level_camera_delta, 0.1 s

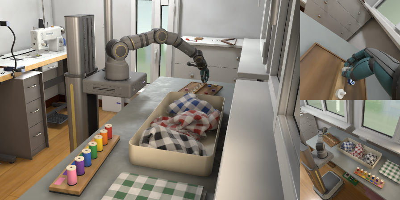R 377 539 2006, 4 100 4, 68 -5 73, 10, tips 13 26 105, 20 49 105, 6 48 106. Base. Camera 580, 1 32 95, 100 -2 0

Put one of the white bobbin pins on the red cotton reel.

R499462496500504500490t501509497i499496498m499495497 B500500500
